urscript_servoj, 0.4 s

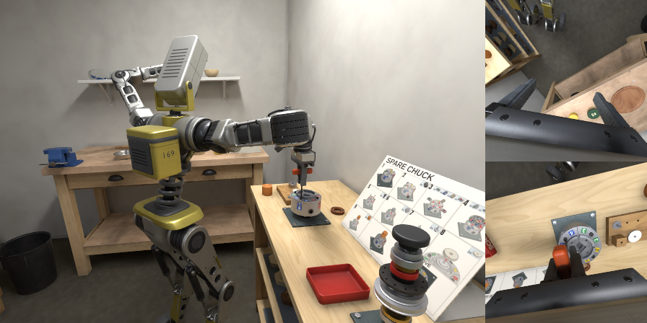R joints 51 109 -53 129 97 -82 67, 267 -417 166, 2 -3 -100, 68 73 -1, 15. L joints -3 131 30 102 136 -100 29, 331 317 410, 0 0 -100, 0 100 0, 110. Torso joints 437. Base. Camera -552 -799 509, 74 60 -28, 62 -78 -3
servoj([0.8939, 1.8984, -0.9313, 2.2580, 1.6878, -1.4300, 1.1687]) # right
rq_move(220) # right
servoj([-0.0545, 2.2930, 0.5149, 1.7797, 2.3807, -1.7492, 0.5041]) # left
rq_move(0) # left
set_torso([0.437])
set_base([0.000, 0.000, 0.0000])

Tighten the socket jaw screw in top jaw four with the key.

servoj([0.8293, 1.8913, -0.8965, 2.2456, 1.6912, -1.4247, 2.1495]) # right
rq_move(255) # right
servoj([-0.0584, 2.2977, 0.5172, 1.7757, 2.3829, -1.7490, 0.5035]) # left
set_base([0.000, 0.000, 0.0003])
